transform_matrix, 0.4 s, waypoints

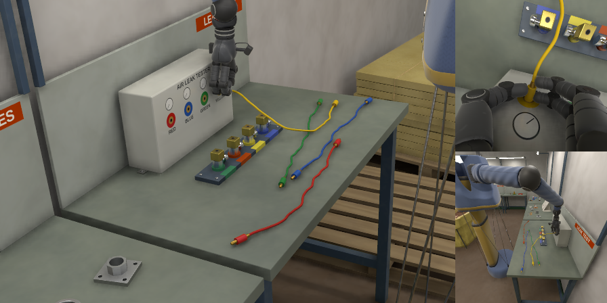R 767 -429 131, 6 -2 -100, 3 100 -2, 8, tips 0 -16 158, 15 15 159, -15 14 160. Base. Camera 141 1365 852, 30 -85 -44, -95 -30 -7
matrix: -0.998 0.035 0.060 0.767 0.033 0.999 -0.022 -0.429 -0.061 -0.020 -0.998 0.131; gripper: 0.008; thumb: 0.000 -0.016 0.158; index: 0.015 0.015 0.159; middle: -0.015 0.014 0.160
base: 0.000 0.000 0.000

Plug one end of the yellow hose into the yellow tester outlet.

matrix: -0.998 0.032 0.058 0.764 0.031 0.999 -0.020 -0.429 -0.058 -0.018 -0.998 0.129; gripper: 0.000; thumb: 0.000 -0.005 0.152; index: 0.015 0.005 0.155; middle: -0.015 0.003 0.155
base: 0.001 0.000 0.002
